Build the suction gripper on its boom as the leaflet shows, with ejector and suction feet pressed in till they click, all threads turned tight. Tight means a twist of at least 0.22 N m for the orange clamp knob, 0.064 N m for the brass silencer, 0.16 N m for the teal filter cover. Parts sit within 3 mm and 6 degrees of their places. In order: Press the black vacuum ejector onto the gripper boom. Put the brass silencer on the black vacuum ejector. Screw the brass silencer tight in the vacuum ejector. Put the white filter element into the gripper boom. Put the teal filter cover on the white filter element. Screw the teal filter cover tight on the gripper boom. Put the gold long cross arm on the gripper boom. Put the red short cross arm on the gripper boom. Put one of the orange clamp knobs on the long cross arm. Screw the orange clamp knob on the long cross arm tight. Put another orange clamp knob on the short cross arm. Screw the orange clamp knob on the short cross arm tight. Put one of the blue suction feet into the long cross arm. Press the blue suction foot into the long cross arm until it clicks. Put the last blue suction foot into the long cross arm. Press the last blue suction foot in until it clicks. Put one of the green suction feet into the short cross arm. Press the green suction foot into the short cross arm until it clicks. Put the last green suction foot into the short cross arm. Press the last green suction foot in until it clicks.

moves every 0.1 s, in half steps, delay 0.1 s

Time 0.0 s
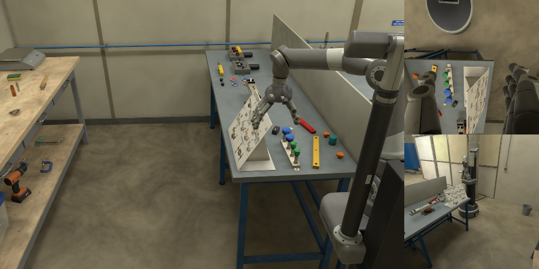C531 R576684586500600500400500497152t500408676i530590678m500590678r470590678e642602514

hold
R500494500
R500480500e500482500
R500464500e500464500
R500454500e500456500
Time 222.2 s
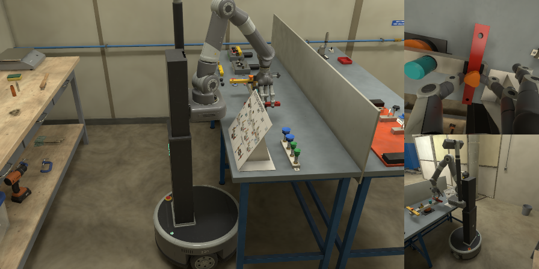C531 R587730740500600500510500401028t500473675i530596675m500525677r470597676e523590711

R502498498500598500500
R502498498500600500500t500525490m500464483r500499500
R501498496500602500500
R501498496500592500500t500517494m500474490
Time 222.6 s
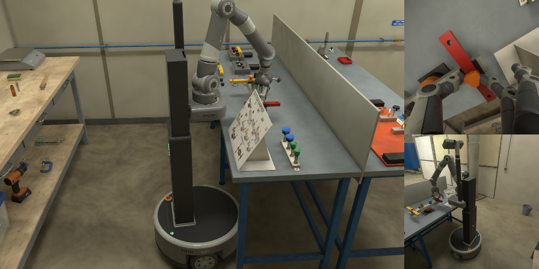C531 R587730740500600500431500428028t500473675i530595676m500525677r470596676e523590713

R500498498500554500500t500505499m500492498r500501500
Rt500499500m500501500
Rt500498500m500502500
Rt500497500m500503500
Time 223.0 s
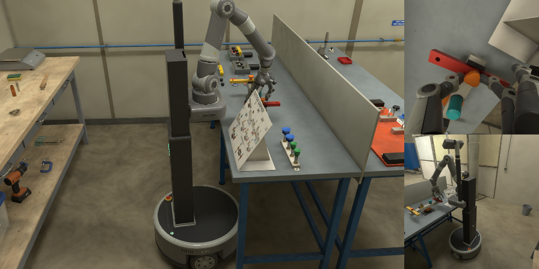C531 R587729740499600500411500455031t500472676i530595676m500526678r470597676e523590714

Rt500496500i500502499m500503500r500502499
R498500500500490498500t500491500i500515492m500508500r500514492
R498500500500452500500i500517491r500516490
R498500500500414500500i500516490r500515490
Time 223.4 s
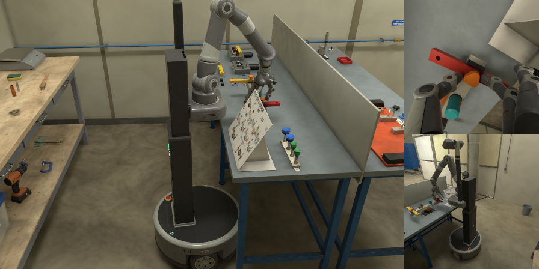C531 R587729740500600500419500441047t500464676i530607670m500534678r470608670e523590713

R500500500500400500500i500515489r500514490
R498500500500400500500i500513490r500512491
R498500500500402500500r500508493
R498500498500402500500
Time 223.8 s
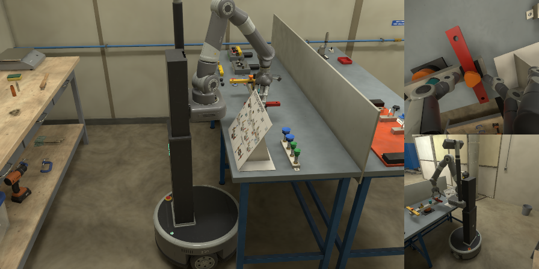C531 R587729740500600500474500403051t500462676i530622659m500536678r470622659e523590712

R500500498500404500500i500502498r500502498
R500500500500404500500i500501499r500503497
R500500500500404500500r500503497
R500500500500404502500r500505496
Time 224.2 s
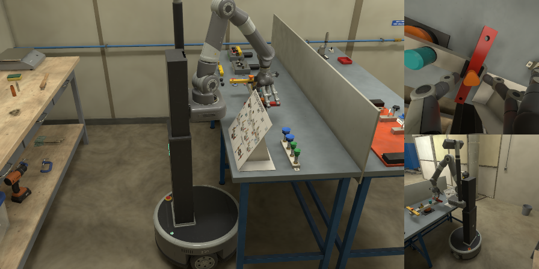C531 R587729740500600500547500412051t500462676i530624657m500536678r470620661e523590710

R500500500500404502500r500503497
R500500500500404500500
R500500500500404500500r500505496
R500498498500406500500r500505496
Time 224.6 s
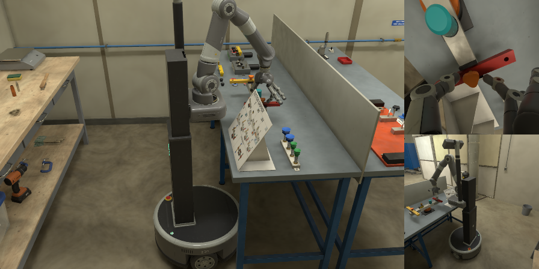C531 R587729740500600500595500467051t500461676i530625657m500536678r470619662e524590709

R502500500500406500500
R502500502500404500500r500503497
R502500500500426500500t500509500m500492500
R500500500500466500500t500512500m500488500
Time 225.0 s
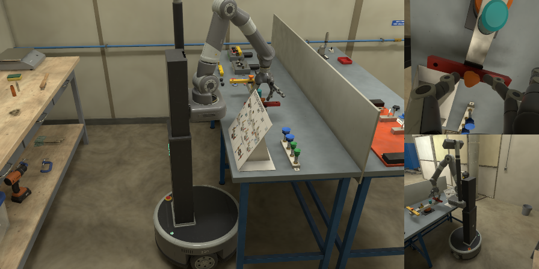C531 R587729740500600500591500542048t500463676i530625657m500535678r470624657e525590708

R500500500t500512500m500488500
Rt500504499m500496499
Rt500510496i500495504m500483494r500495504
R500500500500500500500t500519492i500493506m500470487r500493506
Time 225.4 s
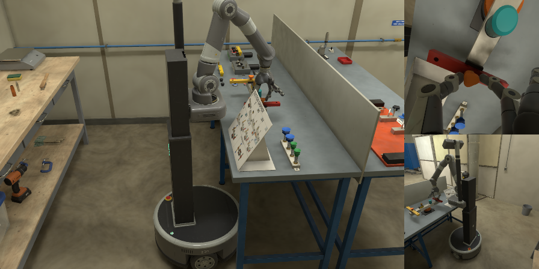C531 R587729740500600500589500545031t500472676i530624658m500526678r470624658e525590708

Rt500526489i500493506m500461481r500493506
R500498500500522500500t500526489i500492506m500460480r500492506
R500498498500562500500t500528489i500492506m500459480r500492506
R500498498500588500500i500492506r500492506
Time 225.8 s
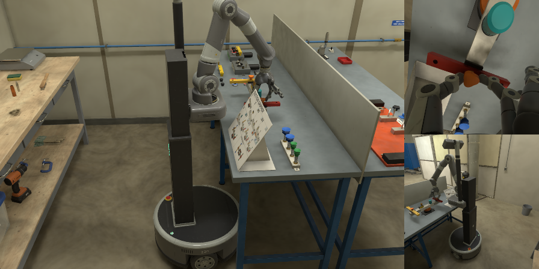C531 R587730740500600500594500533028t500473675i530615665m500525677r470615665e525590708

R498498498500596500500t500527489i500492505r500492505
R498498498500598500500i500492505r500492505
R498498498502598500500i500493504r500492505
R498498498502596500500t500526489i500492504m500460480r500492505
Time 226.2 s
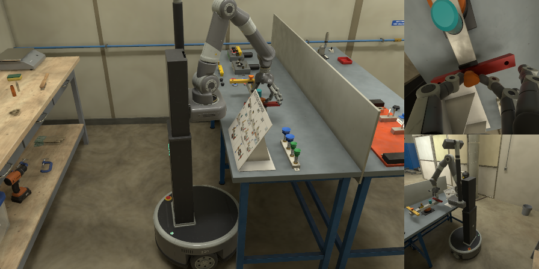C531 R587730739500600500588500452028t500474675i530605672m500525677r470604672e524590709

R498498498500596500500
R498498498500596502500i500495503m500460481r500497501
R498498498500596500500i500495502
R498498498500596500500
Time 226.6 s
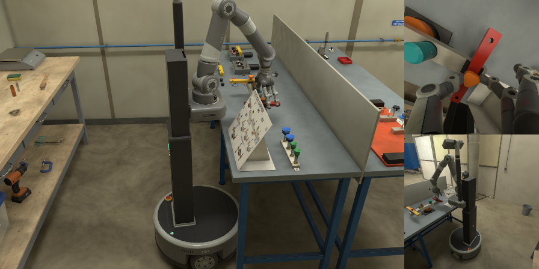C531 R587730739500600500532500405028t500473675i530598675m500525677r470599675e524590711

R498498500500596500500r500497501
R498498500500596500500
R498498500500596500500
R498498500500596500500
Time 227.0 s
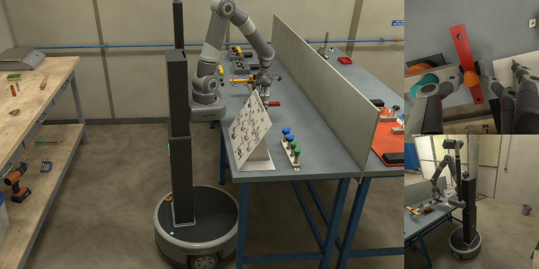C531 R587730739500600500459500409028t500473675i530595676m500525677r470596676e523590712

R498498500500596500500
R498498500500596498500t500524491m500464484r500499501
R498498500500568498500t500511496m500483494r500499500
Rt500499500m500500501r500500499
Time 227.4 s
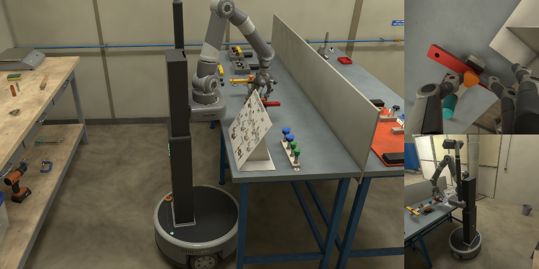C531 R586730739500600500412500453029t500473675i530595676m500525677r470595676e522590713

R500498500500504500500t500498500m500502500r500501499
Rt500498500m500503500r500501500
Rt500497500m500503500
R500500500502498500500t500492500i500511494m500508500r500511495
R500500500500470500500t500492500i500517491r500517490
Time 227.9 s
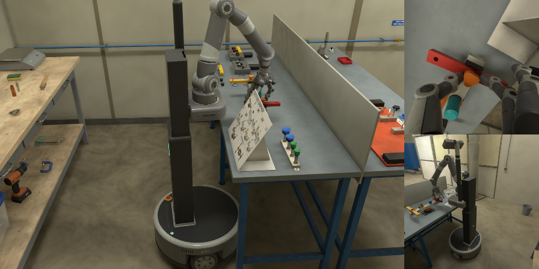C531 R586730739500600500411500454036t500469675i530595676m500529678r470597675e522590713

R500500498500430500500i500517490r500519488
R502500500500408500500i500515490r500516489
R502500500500404500500i500513491r500512491
R502500502500402500500i500510493m500501500r500508494
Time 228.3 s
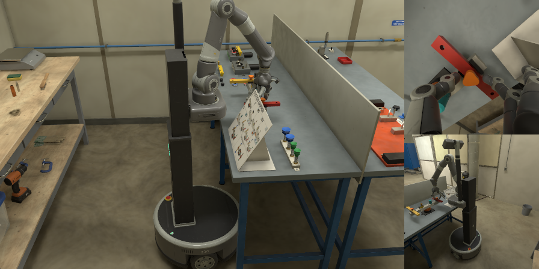C531 R587730739500600500447500415050t500462675i530616664m500536678r470619662e523590712

R502500502500400500500i500506495
R500500500500400500500
R500500500500402500500r500501499
R500498500500404500500i500501499
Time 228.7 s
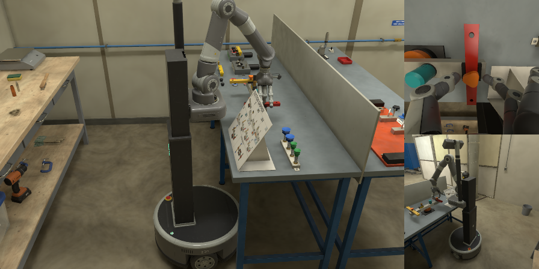C531 R587730740500600500512500401051t500462675i530623658m500536678r470624658e524590711

R500498500500404500500
R498500500500404500500
R498500500500404500500
R498500500500404500500
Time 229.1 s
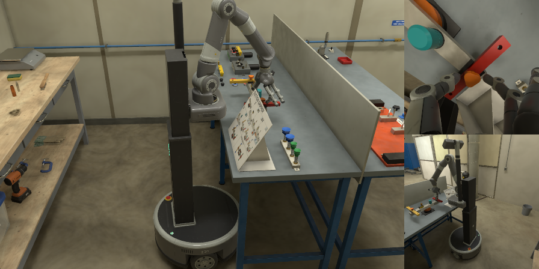C531 R587730740500600500582500443051t500462675i530624657m500536678r470625657e524590709

R498500500500404502500
R498500500500404502500
R498500498500406500500
R498500498500412500500t500503500m500496500
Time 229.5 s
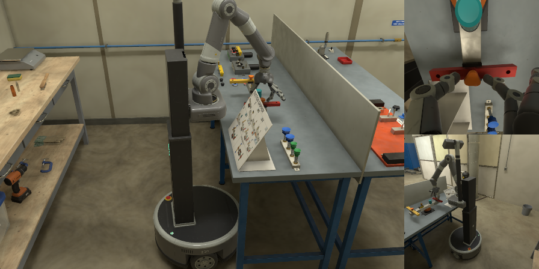C531 R586730740500600500599500514051t500462675i530624657m500536678r470625657e525590708

R498500498500446500500t500511500m500489500
R500500498500482500500m500489500
Rt500511500m500490500
Rt500505499i500498502m500491498r500498502
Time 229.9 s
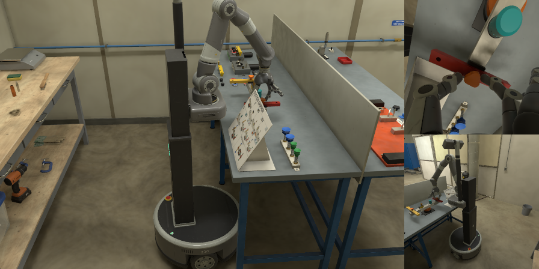C531 R586730739500600500589500546035t500469675i530624657m500528678r470625657e525590707

Rt500513495i500494505m500476491r500494505
R500500500t500523490i500493506m500462481r500493506
R500500500500508500500t500524490i500492506m500461481r500492506
R498498502500542500500t500526489i500492506m500460480r500492506
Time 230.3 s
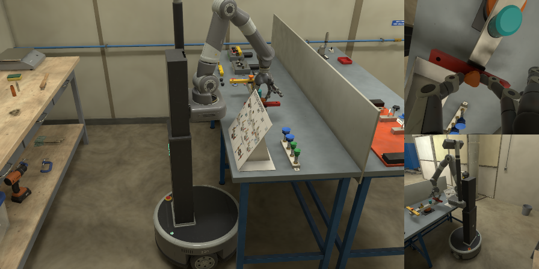C531 R586730739500600500589500545029t500473675i530619662m500525677r470619662e525590707

R500498502500578500500t500527489i500492506m500459480r500492506
R500498502500594500500i500492505r500492505
R500498502500596500500i500492505r500492505
R500498502500596500500t500526489i500492505r500492505
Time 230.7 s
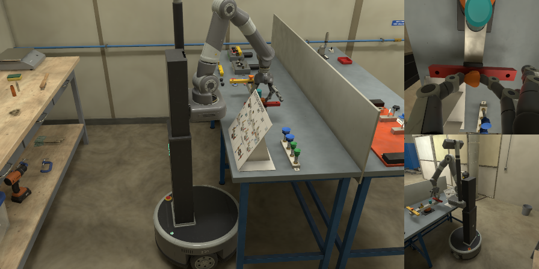C531 R586730740500600500599500488028t500473675i530609669m500525677r470609669e524590709

R502498502500598500500i500492505r500492505
R502498502500598500500i500493504r500493504
R502498500500596500500
R502498500500596500500
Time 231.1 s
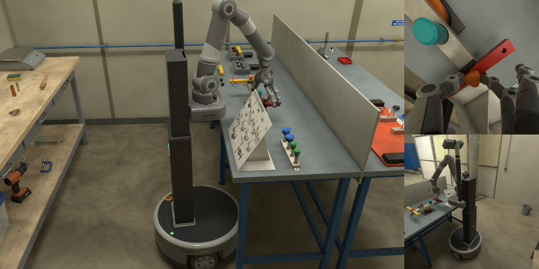C531 R586730740500600500564500424028t500473675i530600674m500525677r470600674e524590710

R502498500500596500500i500498501m500460481r500498501
R502498500500598498500
R502498498500600498500
R502498498500600500500
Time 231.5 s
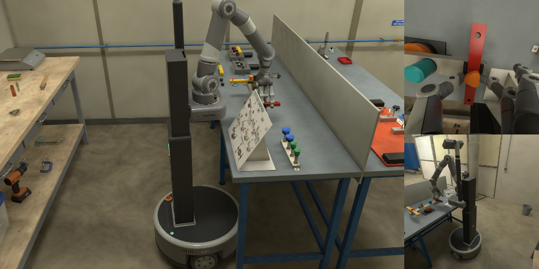C531 R587730740500600500495500400028t500473675i530598675m500525677r470598675e524590712

R502498498500602500500
R502498498500602500500
R501498496500600500500
R500498498500578500500t500513496m500479493
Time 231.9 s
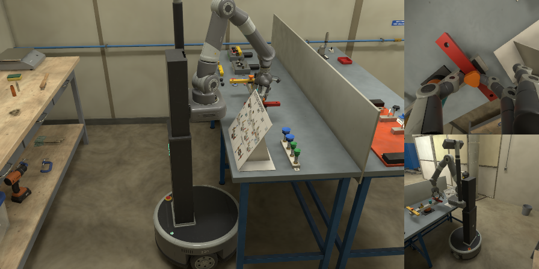C531 R587730740500600500432500426028t500473675i530598675m500525677r470598675e523590713

R500498498500536500500t500501500m500499500
Rt500498500m500501500
R498500498500500500500t500498500m500502500
Rt500497499m500503499
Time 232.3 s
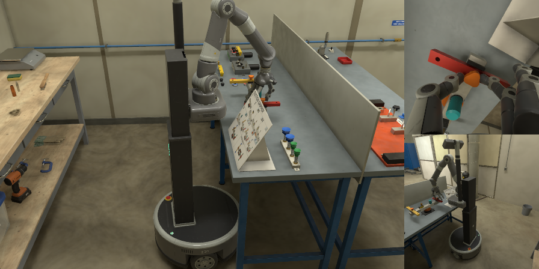C531 R587730740500600500411500455033t500471675i530598675m500527678r470598675e523590714

R500500500t500492500i500508496m500508500r500508496
R500500500500476500500t500490500i500516491m500508500r500516491
R498500500500434500500t500493501i500516490r500516490
R498500500500408500500i500511492r500511492
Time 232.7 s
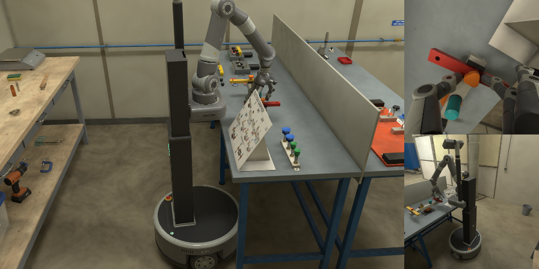C531 R587730740500600500418499442047t500463675i530609669m500534678r470609669e523590713

R498500500500402500500i500505496r500505496
R498500500500402500500i500505496r500506495
R498500500502404500500i500506495m500501500r500513489
R500498500502404500500i500513489
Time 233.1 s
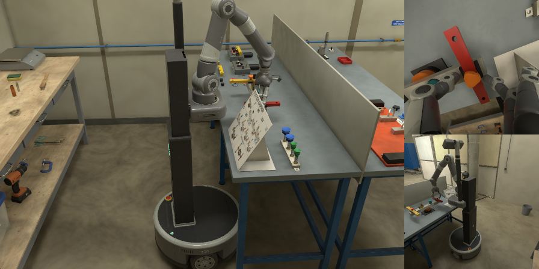C531 R587730740500600499471499404051t500461676i530613667m500536678r470613666e524590712

R500498500500404500500
R500500500500404500500i500510491r500505496
R500500500500404500500i500504497r500504496
R500500498500404500500i500502498r500502498
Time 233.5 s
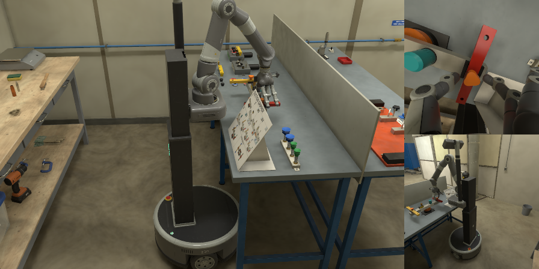C531 R587730740500600500552500415052t500461676i530623658m500536678r470624658e524590710

R500500498500404500500i500501499
R500500500500404500500
R500500500500404500500
R500500500500404500500
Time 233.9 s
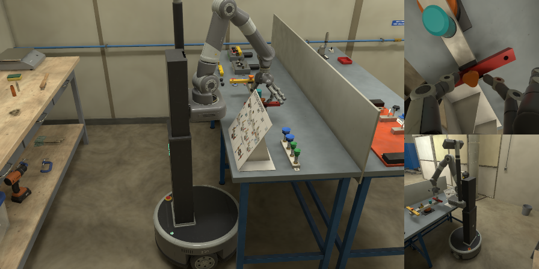C531 R587730740500600500596500473052t500461676i530625657m500536678r470625657e525590708

R502500500500404500500
R502500500500406500500t500503500m500498500
R502500500500438500500t500511500m500490500
R500500500500476500500t500512500m500489500
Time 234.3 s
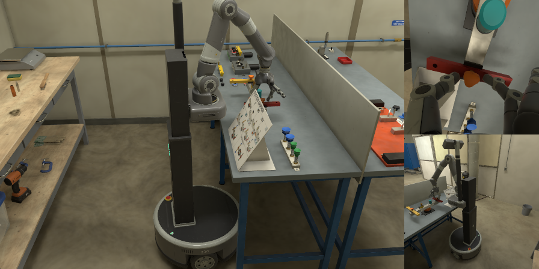C531 R587730740500600500591500542050t500462676i530625657m500535678r470625657e526590707

Rt500512500m500489500
Rt500506498i500499501m500493498r500498501
Rt500513495i500496504m500479492r500494505
Rt500522491i500493506m500465484r500493506
